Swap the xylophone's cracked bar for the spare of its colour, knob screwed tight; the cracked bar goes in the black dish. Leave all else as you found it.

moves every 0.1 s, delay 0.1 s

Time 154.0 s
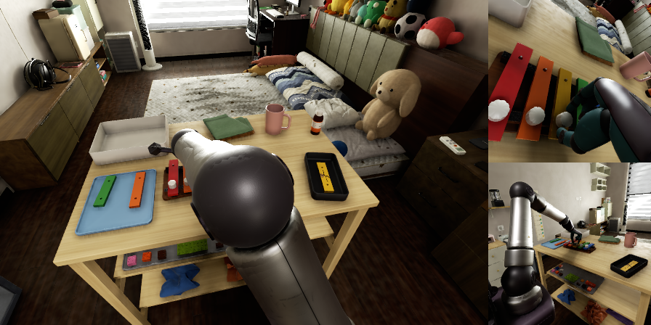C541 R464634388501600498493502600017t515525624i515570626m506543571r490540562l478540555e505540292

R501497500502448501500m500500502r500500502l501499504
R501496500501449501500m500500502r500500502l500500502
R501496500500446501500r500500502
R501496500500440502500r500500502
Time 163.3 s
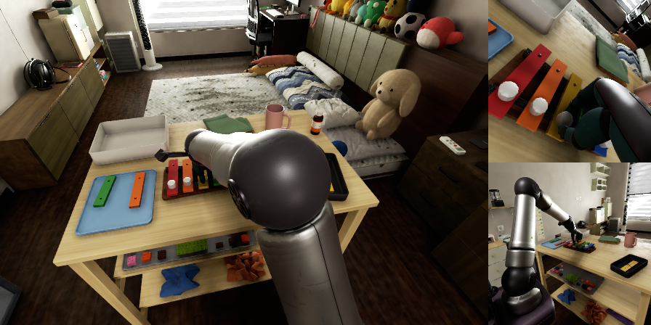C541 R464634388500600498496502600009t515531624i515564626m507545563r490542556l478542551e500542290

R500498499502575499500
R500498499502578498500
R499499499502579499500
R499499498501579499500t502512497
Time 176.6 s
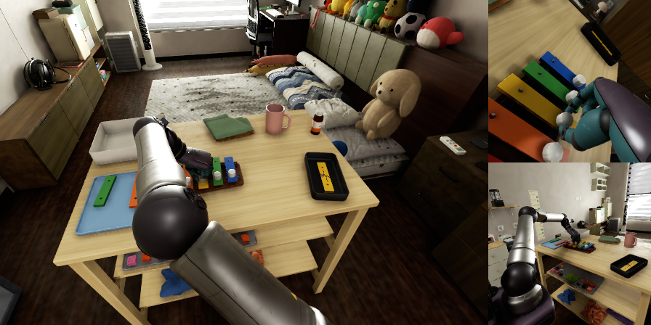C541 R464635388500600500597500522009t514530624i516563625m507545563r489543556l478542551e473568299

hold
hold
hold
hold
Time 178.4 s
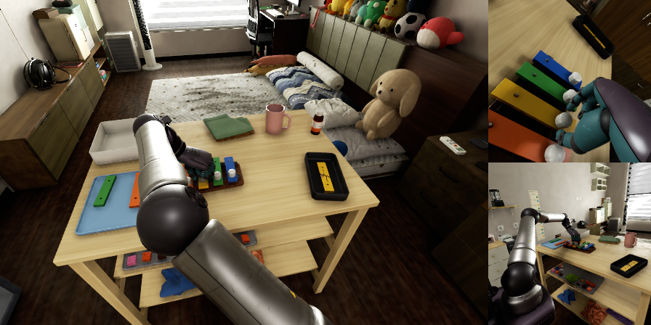C541 R464633388500600500599500516021t515522625i515572626m507543574r490540564l479539559e474569301

R507449489
R509449486i500506499
R509456485
R506471489
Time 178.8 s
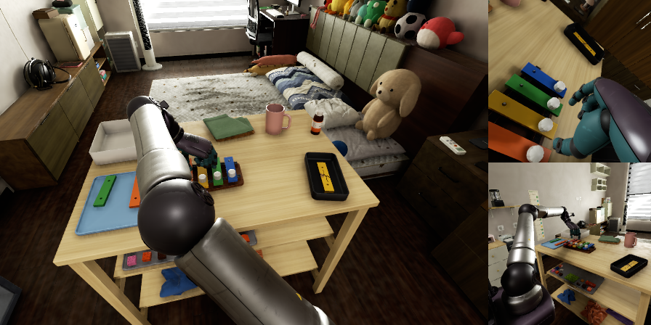C541 R466618385500600500599500516040t515510624i515584625m507544574r490540565l478539559e477562297

R504484493
hold
hold
hold
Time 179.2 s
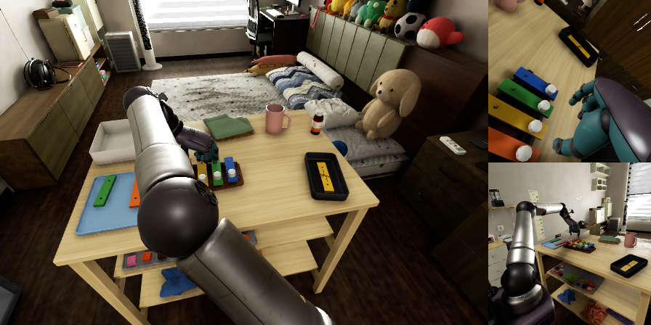C541 R467614383500600500599500516040t515509624i515585625m507544574r490540565l478539559e478560296

hold
R501499499
hold
hold
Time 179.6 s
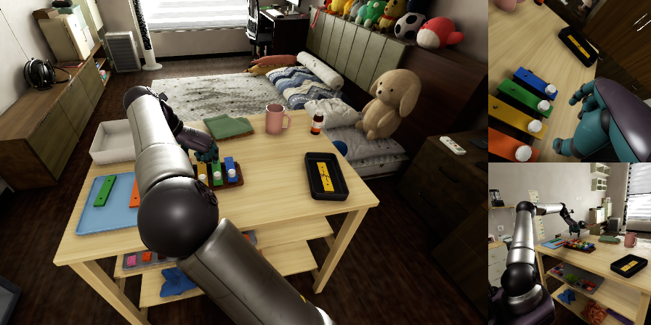C541 R467614383500600500599500516040t515509624i515585625m507544574r490540565l478539559e478560296

hold
hold
hold
hold
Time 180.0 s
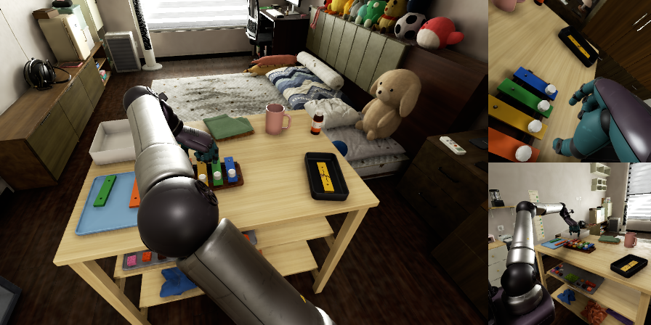C541 R467614383500600500599500516040t515509624i515585625m507544574r490540565l478539559e478560296

done
